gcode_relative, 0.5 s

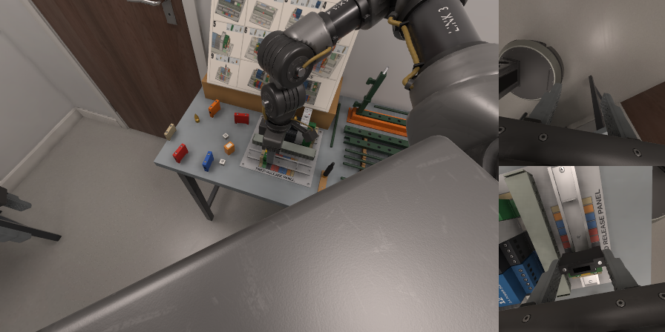R 390 -246 854, -1 0 -100, -70 71 0, 59. L 401 320 974, -1 0 -100, 100 0 -1, 57. Base. Camera 110 -28 1389, 43 -21 -88, -44 -90 0

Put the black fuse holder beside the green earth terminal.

T1 G91 G1 X-0.9 Y-0.5 Z-1.6 A0.0 B0.0 C0.0 S45.8
